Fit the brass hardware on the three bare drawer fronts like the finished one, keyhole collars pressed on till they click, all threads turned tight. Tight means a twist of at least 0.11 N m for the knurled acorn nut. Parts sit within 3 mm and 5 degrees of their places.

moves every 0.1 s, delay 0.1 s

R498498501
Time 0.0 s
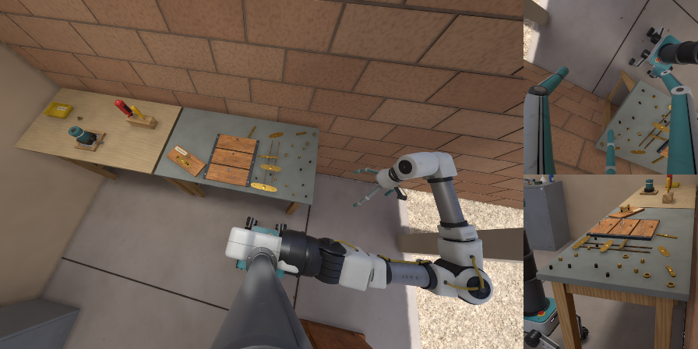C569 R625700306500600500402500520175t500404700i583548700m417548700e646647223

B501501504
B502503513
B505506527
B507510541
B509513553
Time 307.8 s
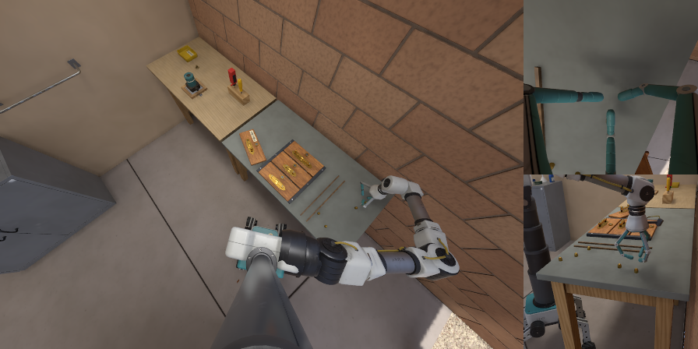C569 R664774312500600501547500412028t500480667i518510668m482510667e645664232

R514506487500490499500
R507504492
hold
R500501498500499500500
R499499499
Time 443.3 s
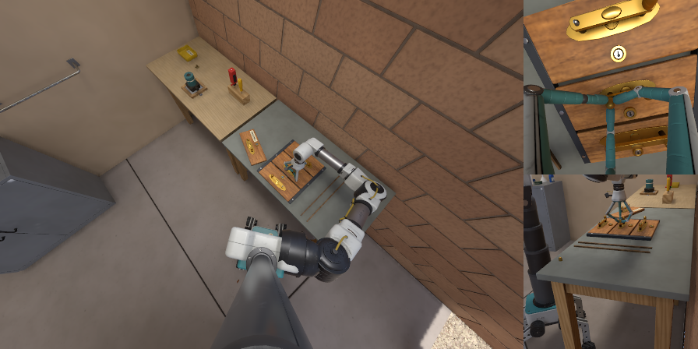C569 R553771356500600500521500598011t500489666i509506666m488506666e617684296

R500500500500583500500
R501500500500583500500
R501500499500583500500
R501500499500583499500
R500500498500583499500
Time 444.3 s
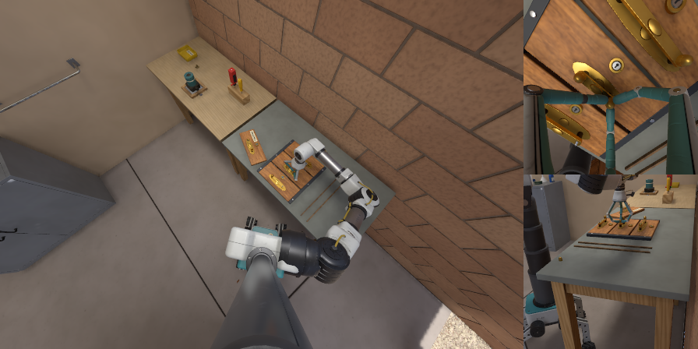C569 R554771356500600500569500428011t500489666i509505666m488506666e615695291

R498500498500583500500
R498500498501583500500
R498501498501582499500i488495494m515492491
R498500498500582499500
R498501499500582499500
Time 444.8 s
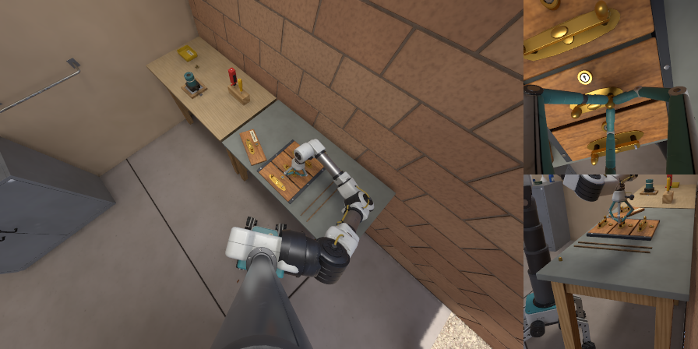C569 R554771356500600500470500405011t500489666i510506666m488507666e612702289

R498501499500583500500t500509495m514492492e488523490
R498500500501583499500
R498501500501583499500
R498501500500583499500e488518493
R498501500500583500500e491513494
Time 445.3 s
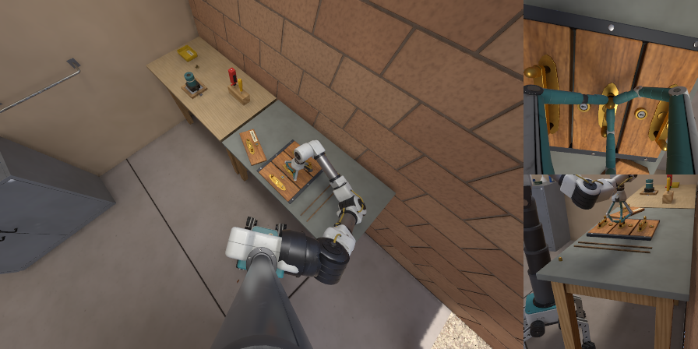C569 R554771356500600500402500482011t500489666i510506666m488507666e607710286

R499501501500579500500t500507497i491496496m511494494
R499501501500561499500t500502499i497499499m504498498
R499501501500535499500t500499500i500500501m500500501
R499500500500495499500t500499500i501501500m499500500
R499500500500460500500t500498500i501501500m498500500
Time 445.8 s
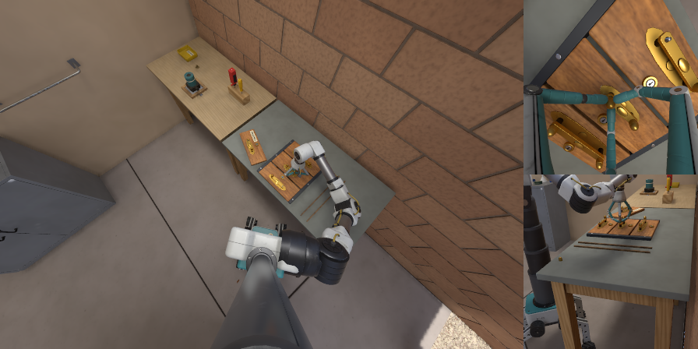C569 R554772356500600500414500551013t500487667i511506667m488507667e605713285

R499499500500434500500t500498500i501501500m497501500
R500498500500421500500t500497500i502501500
R499498500500416500500
R499498499500415500500i502501500
R499498499499415500500
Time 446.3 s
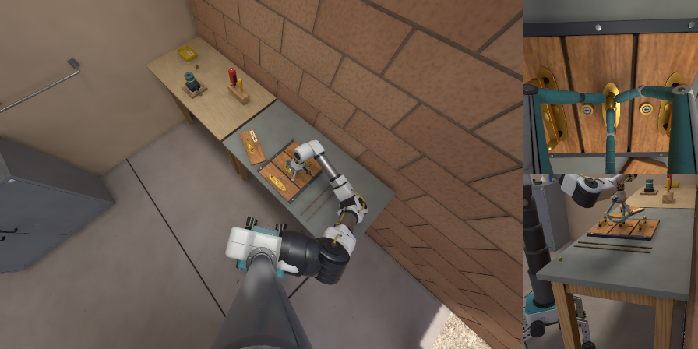C569 R554772356501600500409501458020t500484667i513508667m485508667e610705287

R499498499499415500500i501501500
R499498499499414500500
R499498499500414501500t500499501m500500501
R499498499500414501500
R499498499500415501500
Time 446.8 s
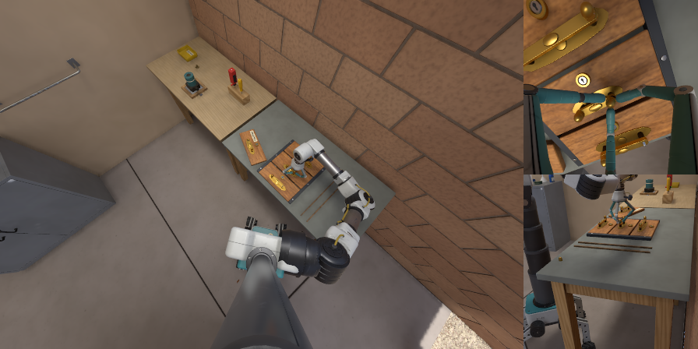C569 R554772356501600500498500400021t500483668i514508667m485508667e614697291

R499499499500415500500i501500501
R499498499500414500500
R499498500500414500500
R499498499499414500500
R499498500499414500500
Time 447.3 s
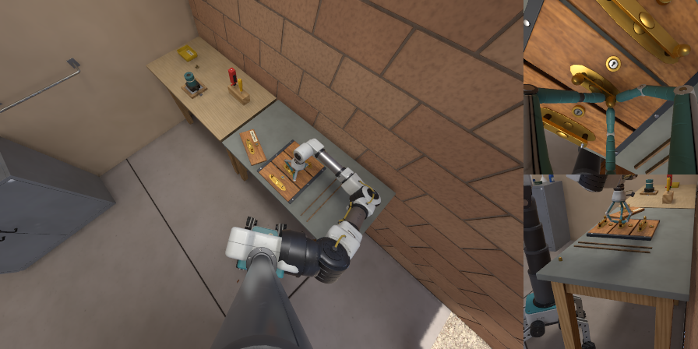C569 R554771356501600500589500455022t500483668i515508668m485508668e616691293

R499499499499414500500
R499499499500415501500e504489503
R499498499500415501500
R499498499500415501500
R499498500500414500500
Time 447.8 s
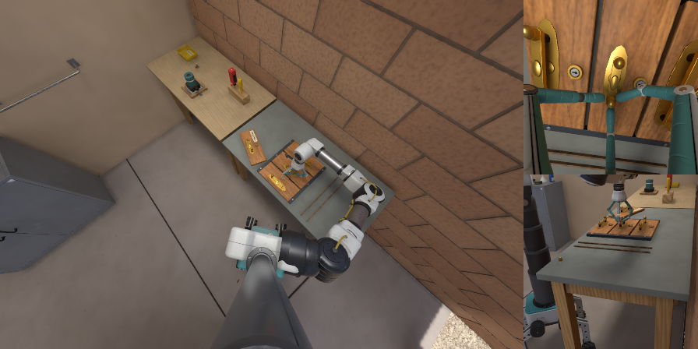C569 R554771356500600500580500560022t500483668i515508668m485508668e617685295

R499499499500414500500
R499498500500414500500
R499498499499414500500
R499498499499418500500t500503500i497499500m503499500
R499499499500439500500t500505500i495498500m505498500
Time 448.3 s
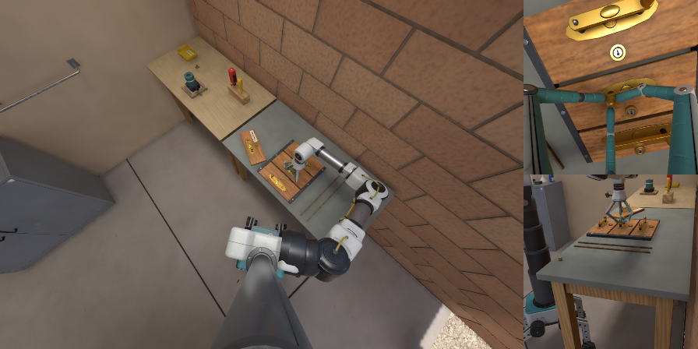C569 R554771356500600500481500598020t500483668i515508668m486508668e618681297

R499499499500463500500t500505500i495498500m505498500
R499499499t500505500i495497500m504497500
Rt500502498i497498498m503498498
Rt500506495i493495494m508496494
Rt500510493i488492491m512493491
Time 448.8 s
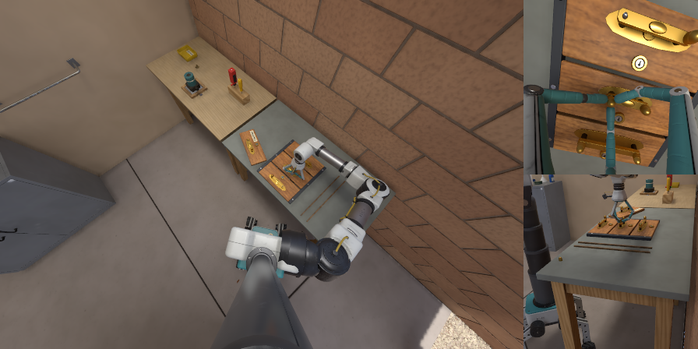C569 R554771356500600500451500587012t500488667i511507668m489506667e618679298

Rt500511493i487492491m513493491
Rt500510495m513493492
Rt500507497i489493493m511494493
Rt500504499i491494495m509495495
Ri491494494
Rt500505498
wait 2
R498499499500525500500
R498499499500550500500
R498499499500571500500m510496494
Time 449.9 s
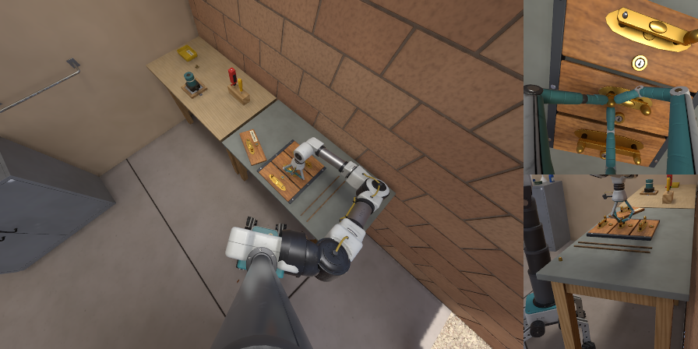C569 R554771356500600500460501591011t500489666i511506667m490506667e618680297

R499499499500580499500
R499499499500583499500t500506497i488494493m511494493
R499499499501585499500t500507497i487494492m512493492
R499499499501585499500t500508496i486493491m513492491
R499499499501585499500
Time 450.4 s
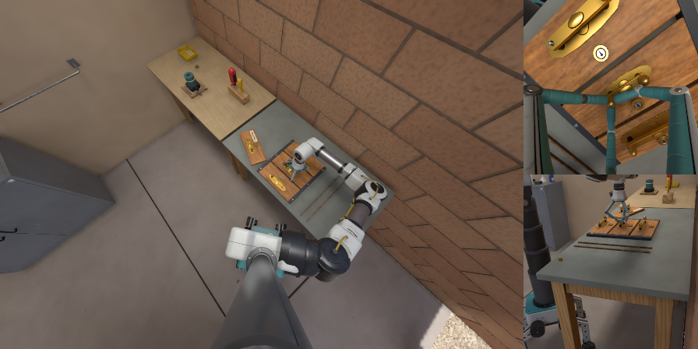C569 R554771356500600499549500587011t500489666i511506667m490507667e617683296

R499499499500585500500
R499499499500585500500t500507497
R499499499500585500500
R499499499501585499500e497517492
R499499499500586499500i485494491
